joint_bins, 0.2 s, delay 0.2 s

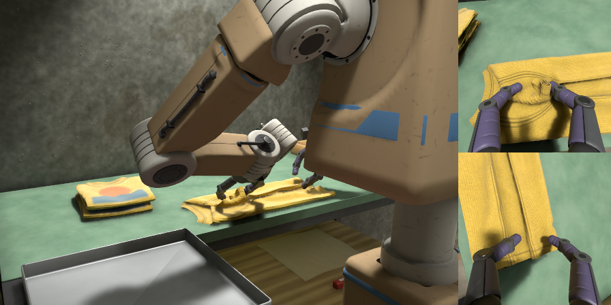R joints 49 25 -52 96 -74 -43 141, 455 -115 837, 38 31 -87, 92 -23 32, 45, tips 0 -31 146, 0 30 147. L joints 45 26 -92 112 26 -84 154, 432 114 835, 71 -2 -71, -3 -100 0, 42, tips 0 29 146, 0 -29 147. Torso joints 505. Base. Camera -389 614 1175, 84 -49 -24, -51 -86 1

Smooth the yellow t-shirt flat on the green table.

128 128 128 128 128 128 128 91 128 128 128 128 128 128 129 125 128 127 128 126 128 84 128 128 128 128 128 128 128 128 128 128
